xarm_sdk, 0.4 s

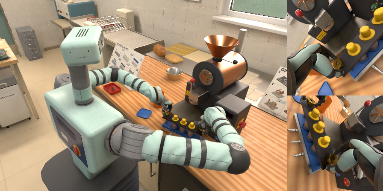R 504 -250 124, -1 -2 -100, 78 63 -2, 21, tips 12 16 104, 12 63 105, 6 36 61. L 477 -31 125, -1 -1 -100, -100 1 1, 21, tips 13 -16 104, 12 -62 105, 5 -37 59. Base. Camera -247 -559 870, 58 58 -57, 70 -71 -1
right.set_servo_cartesian([503.8, -250.5, 123.8, -178.9, 0.3, 129.0])
right.set_gripper_position(222)
right.move_thumb(12.0, 16.0, 104.0)
right.move_index(12.2, 62.8, 105.0)
right.move_middle(5.7, 36.5, 60.7)
left.set_servo_cartesian([477.3, -30.8, 124.6, 179.6, -0.5, -90.4])
left.set_gripper_position(219)
left.move_thumb(12.8, -16.3, 103.9)
left.move_index(12.5, -62.4, 105.0)
left.move_middle(5.3, -37.1, 59.3)
base.move(0.0, 0.0, 0.0)

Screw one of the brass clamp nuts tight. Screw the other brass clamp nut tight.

right.set_servo_cartesian([505.2, -250.8, 124.8, -179.8, -0.2, 170.6])
right.set_gripper_position(155)
right.move_thumb(13.0, 21.9, 104.0)
right.move_index(13.2, 55.8, 105.0)
right.move_middle(5.7, 36.5, 62.2)
left.set_servo_cartesian([477.7, -31.8, 124.8, 179.8, 0.2, -48.7])
left.set_gripper_position(158)
left.move_thumb(12.8, -22.2, 103.9)
left.move_index(12.5, -56.2, 105.0)
left.move_middle(5.3, -36.8, 62.7)
base.move(-0.1, 0.1, 0.0)
